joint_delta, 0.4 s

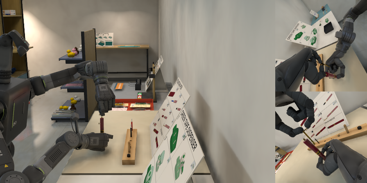R joints 51 42 -60 125 -160 35 -62, 471 27 50, 5 95 -29, 100 -6 -3, 2, tips 18 34 106, 19 58 107, 7 45 63, -10 43 56, -22 41 51. L joints 114 31 -85 101 104 -59 0, 479 -14 158, 2 -5 -100, -31 95 -5, 2, tips 17 -34 106, 19 -57 108, 6 -45 67, -10 -41 59, -21 -41 54. Torso joints 175. Base. Camera 673 -1421 582, -3 98 -22, 100 3 -1

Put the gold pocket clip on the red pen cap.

R498499499498500501500498t502520489i504481487m500500500r499499500l501500500 L491553497543483503519498t501498499i501504498m500500500r500500501l500500500 B500500500
